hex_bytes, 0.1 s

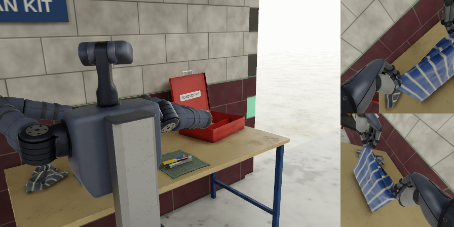R -284 460 1420, -20 98 8, -91 -22 34, 0, tips 16 49 121, 23 59 126, 4 52 124, -12 50 121, -27 52 109. L -469 458 1292, -10 97 20, 43 22 -87, 0, tips 17 -43 122, 21 -59 125, 4 -55 124, -12 -52 121, -27 -53 110. Base. Camera 697, -1 25 97, 100 4 0

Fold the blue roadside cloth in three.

83C79584D800800800FFF8008008008008008008008008008008008008008008008158808577DA7F7801FFF8008008008048127FC800800800800800800800800800800800800
